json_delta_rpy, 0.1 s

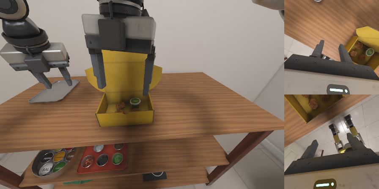R 325 18 220, -6 7 -100, -28 -96 -5, 92. L 444 242 176, 29 13 -95, 32 -95 -3, 47. Base. Head -5 33. Camera 129 -8 325, 83 -7 -55, -8 -100 0

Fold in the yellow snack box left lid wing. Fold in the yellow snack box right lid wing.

{"right": {"position": {"x": 8.0, "y": -5.7, "z": -1.0}, "rotation": {"roll": 0.7, "pitch": 0.7, "yaw": -2.8}, "grip": 0.79}, "left": {"position": {"x": 3.9, "y": -2.2, "z": 2.4}, "rotation": {"roll": -0.1, "pitch": 0.5, "yaw": -4.0}}}
